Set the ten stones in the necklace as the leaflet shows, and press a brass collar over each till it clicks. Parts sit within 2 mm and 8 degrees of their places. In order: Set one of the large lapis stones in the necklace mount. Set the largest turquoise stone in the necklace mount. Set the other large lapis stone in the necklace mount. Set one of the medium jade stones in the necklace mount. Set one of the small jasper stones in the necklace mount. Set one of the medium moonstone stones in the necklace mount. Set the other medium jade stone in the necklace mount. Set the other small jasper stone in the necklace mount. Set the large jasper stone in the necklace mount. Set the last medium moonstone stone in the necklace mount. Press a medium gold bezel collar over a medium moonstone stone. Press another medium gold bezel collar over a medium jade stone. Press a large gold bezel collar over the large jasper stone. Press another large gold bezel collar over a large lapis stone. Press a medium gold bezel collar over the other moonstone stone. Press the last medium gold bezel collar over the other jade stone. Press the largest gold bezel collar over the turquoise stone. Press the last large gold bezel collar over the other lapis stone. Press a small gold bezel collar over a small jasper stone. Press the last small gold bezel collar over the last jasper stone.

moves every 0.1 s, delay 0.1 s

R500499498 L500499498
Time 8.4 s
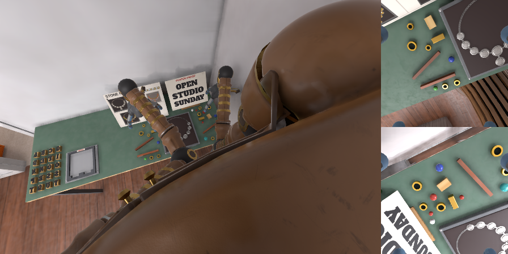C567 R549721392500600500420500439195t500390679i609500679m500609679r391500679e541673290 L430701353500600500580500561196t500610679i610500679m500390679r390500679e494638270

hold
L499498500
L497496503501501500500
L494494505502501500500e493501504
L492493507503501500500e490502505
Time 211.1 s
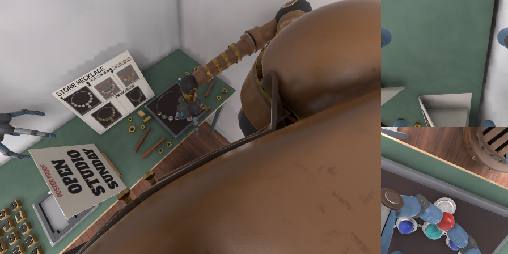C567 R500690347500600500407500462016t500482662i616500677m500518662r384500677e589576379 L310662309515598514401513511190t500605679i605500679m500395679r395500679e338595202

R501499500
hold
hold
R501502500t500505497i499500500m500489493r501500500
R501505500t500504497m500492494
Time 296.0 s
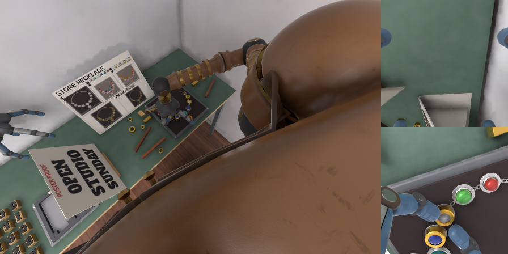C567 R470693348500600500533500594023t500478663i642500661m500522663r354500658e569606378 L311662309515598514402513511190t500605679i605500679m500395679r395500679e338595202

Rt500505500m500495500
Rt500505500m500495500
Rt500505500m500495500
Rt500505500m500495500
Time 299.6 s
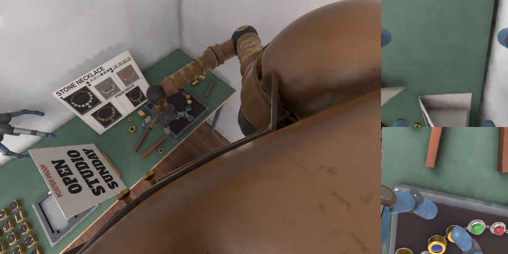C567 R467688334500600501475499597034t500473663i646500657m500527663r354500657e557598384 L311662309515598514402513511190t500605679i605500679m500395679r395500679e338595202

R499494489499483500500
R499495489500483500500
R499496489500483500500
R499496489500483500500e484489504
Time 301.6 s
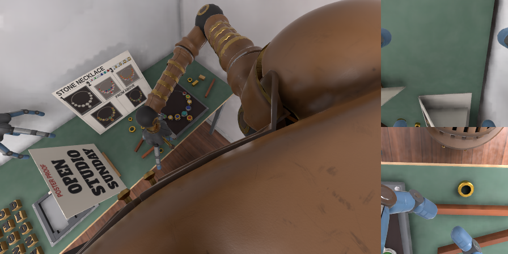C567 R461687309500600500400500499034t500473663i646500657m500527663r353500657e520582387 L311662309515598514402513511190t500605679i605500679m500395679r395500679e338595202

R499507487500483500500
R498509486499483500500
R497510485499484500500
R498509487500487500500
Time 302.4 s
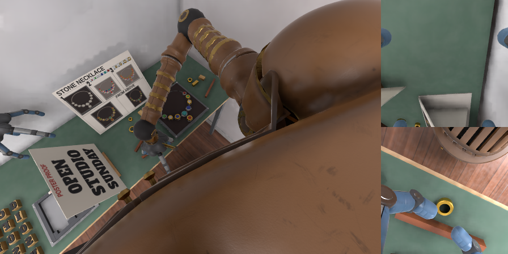C567 R459694299501600500410501457034t500473663i646500657m500527663r353500657e504583382 L311662310515598514402513511190t500605679i605500679m500395679r395500679e339595202

R501500499
R501501499
R501506499
R502511500e500505499
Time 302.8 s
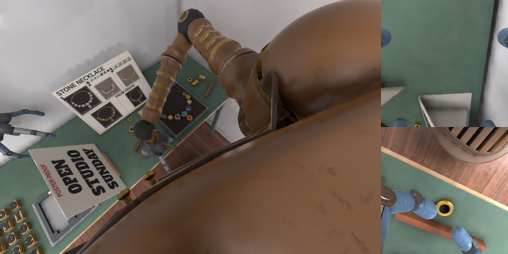C567 R458694299501600500410501457034t500473663i646500657m500527663r353500657e504583382 L311662310515598514402513511190t500605679i605500679m500395679r395500679e338595202

R502514500500500501500e499506498
R502515499
R502514499
R501511500
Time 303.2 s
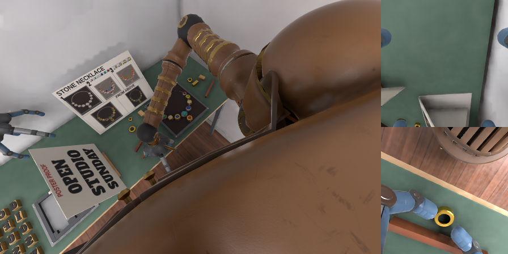C567 R459701298500600500410500457034t500473663i646500657m500527663r353500657e504587381 L311662310515598514402513511190t500605679i605500679m500395679r395500679e338595202

R501508500
R502505500
hold
Rt500499501m500501501
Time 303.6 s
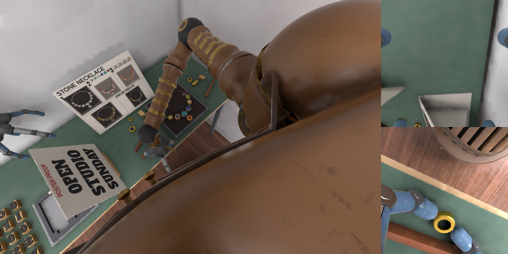C567 R459704299500600500410500457033t500474662i646500657m500526662r353500657e504589381 L311662310515598514402513511190t500605679i605500679m500395679r395500679e338595202

Rt500504501m500496501
hold
Rt500504501m500496501
Rt500504501m500496501
Rt500500499i499500501m500498499r502500502
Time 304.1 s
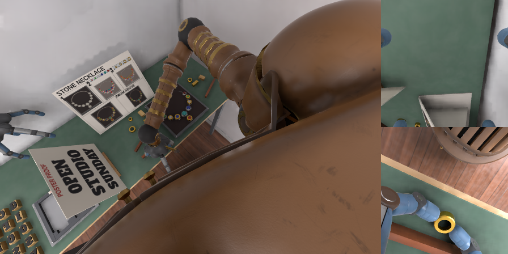C567 R459704299500600500410500457026t500478662i646500657m500523662r353500657e504589381 L311662310515598514402513511190t500605679i605500679m500395679r395500679e338595202

Rt500501498i496500504m500496497r507500506
Ri493500506r507500506
Rt500503499i492500506m500496498r508500506
Rt500502500i492500506r508500506
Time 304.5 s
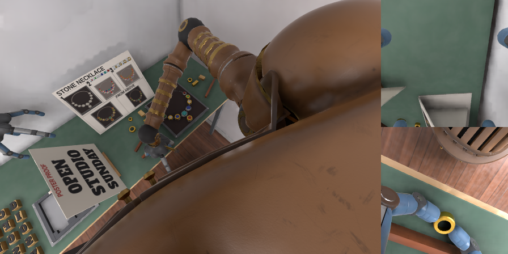C567 R459704299500600500410500457024t500478661i641500662m500522661r359500662e504589381 L311662310515598514402513511190t500605679i605500679m500395679r395500679e338595202

Ri492500506r508500506
Ri492500505m500496499r508500506
R501498499t500504498i492500505m500493497r508500506
R501490499t500507496i492500505m500488493
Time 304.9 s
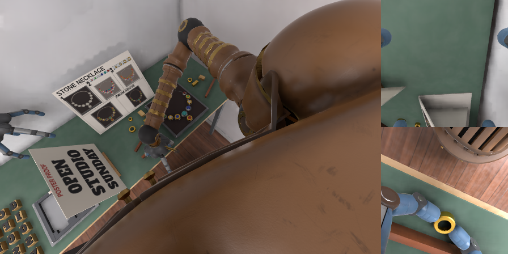C567 R459704299499600501410500457024t500478662i631500669m500522662r363500665e504590381 L311662310515598514402513511190t500605679i605500679m500395679r395500679e338595202

R502479500t500508495i493500504r508500505
R502469502499499500500t500508495i492500504m500488492r508500505
R501467510500498500500i492500504r508500504e505469508
R501471522500497499500i494500503r508500504e512462511
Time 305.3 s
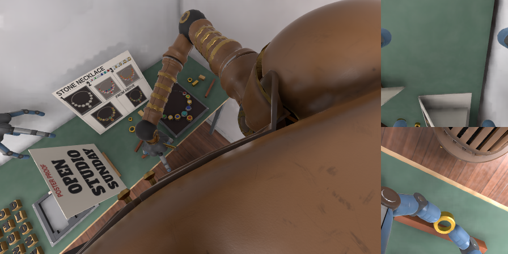C567 R459695299499600500410499457022t500479662i623500673m500521661r372500671e505584382 L311662310515598514402513511190t500605679i605500679m500395679r395500679e339595202

R501478533499496499500i496500502r506500503
R501486543499495500500r507500503
R501492549500494500500
R501496550500494500500e528473507
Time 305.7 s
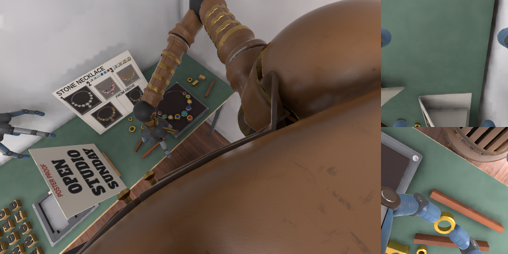C567 R459685313500600500413500451022t500479662i617500676m500521661r381500675e515568388 L311662310515598514402514511190t500605679i605500679m500395679r395500679e339595202

R502501549500494500500e526478505
R504506549500495500500e525483504
R505509546501496500500
R505509542501496500500
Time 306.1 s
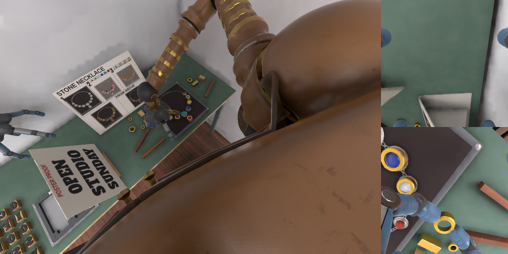C567 R459687338500600499418500443022t500479662i617500676m500521661r384500677e527558390 L311662309515598514402513511190t500605679i605500679m500395679r395500679e338595202

R504507532500497500500
R503505521
R502503512
hold
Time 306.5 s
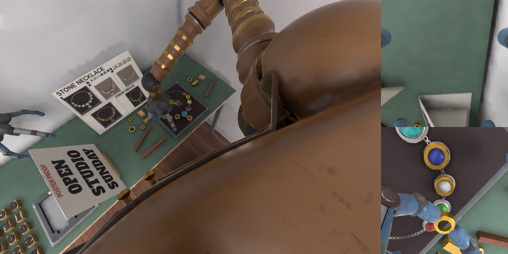C567 R460690350501600499420500440022t500479662i617500676m500521661r384500677e534557390 L311662309515598514401513511190t500605679i605500679m500395679r395500679e338595201

hold
R502499499501499500500
hold
hold
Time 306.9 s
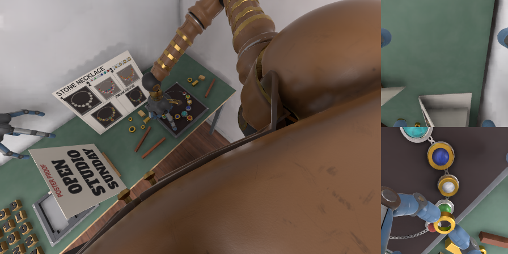C567 R461690351501600500421500439022t500479662i617500676m500521661r384500677e534557390 L311662309515598514402513511190t500605679i605500679m500395679r395500679e338595201

R501502499t500506497i499500501m499492495
R501504500t500504498m499494497
R501504500t500503498m499496498
R501504500t500503498m499497498
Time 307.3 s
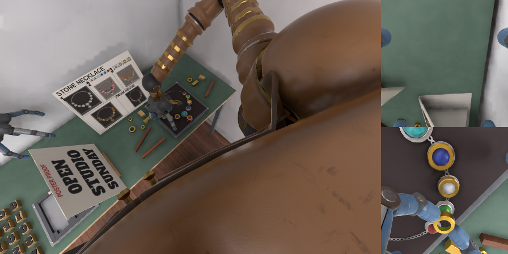C567 R461691351501600500421501439023t500479662i616500677m500521662r384500677e534557390 L311662309515598514402513511190t500605679i605500679m500395679r395500679e338595201

R502505499t500502499i503500498m500497499r497500499
R502505500i506500497m500497499r494500497
R501504500t500501499i509500495r491500496
R501504500i509500495m500497498r491500495
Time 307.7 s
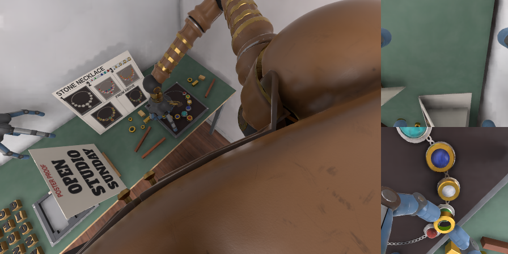C567 R461693351501600500421501439024t500478662i620500675m499523663r380500675e534560390 L311662309515598514402513511190t500605679i605500679m500395679r395500679e338595201

R501504500i509500495r492500495e497502500
R502504500i508500496m500498498r493500496e497502500
R502504499i506500497r494500496e498504500
R501504499i504500497m501498499r495500497e498504501
